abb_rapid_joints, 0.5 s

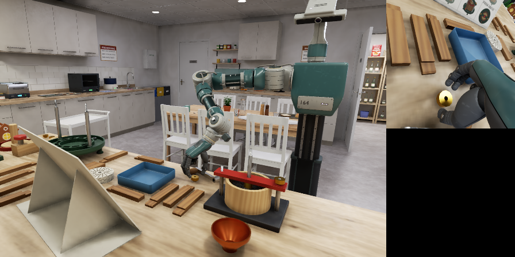R joints 80 76 -112 118 31 -68 105, 455 -358 35, -1 -1 -100, 76 -65 0, 43, tips 15 18 124, 24 75 125, 6 76 125, -10 40 66, -21 39 60. Torso joints 818. Base. Camera 1244 94 447, -84 -50 -24, -51 86 1
MoveAbsJ [79.6,75.6,-112.2,117.5,30.7,-68.1,104.9], vmax, fine, tool0;
g_MoveTo 42.8;
Set_thumb [14.8,17.8,124.2];
Set_index [23.8,75.3,125.1];
Set_middle [6.4,75.9,125.5];
Set_ring [-9.6,40.5,66.3];
Set_little [-21.0,38.7,59.9];
Set_torso [818.5];
Set_base [0.0,0.0,0.0];

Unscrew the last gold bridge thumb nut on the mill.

MoveAbsJ [87.0,64.8,-102.3,122.6,47.6,-95.6,116.3], vmax, fine, tool0;
g_MoveTo 43.0;
Set_thumb [14.9,17.8,124.2];
Set_middle [6.4,76.3,125.5];
Set_ring [-9.7,40.3,65.6];
Set_little [-21.2,39.1,59.5];
Set_base [0.0,-0.1,0.0];
